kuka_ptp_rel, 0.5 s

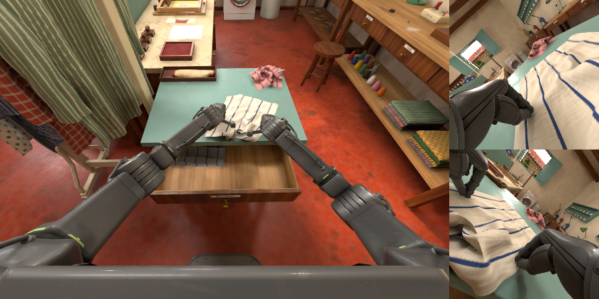R joints 35 25 -45 85 2 -60 53, 635 -165 813, 25 -3 -97, 96 -11 25, 0, tips 13 36 104, 20 41 105, 6 40 105, -8 36 47, -18 35 43. L joints 50 4 -54 52 6 -40 44, 703 11 813, 29 -5 -95, -94 16 -30, 0, tips 12 -37 104, 20 -40 105, 5 -41 105, -8 -36 47, -19 -36 43. Torso joints 720. Base. Head 0 54. Camera 126 -1 1379, 58 0 -82, 0 -100 0

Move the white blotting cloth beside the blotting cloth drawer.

R: PTP_REL {A1 -0.37, A2 -1.11, A3 -0.67, A4 0.91, A5 -1.02, A6 -0.44, A7 -0.01}
L: PTP_REL {A1 -4.79, A2 5.16, A3 1.28, A4 11.59, A5 -3.21, A6 -6.04, A7 3.41}
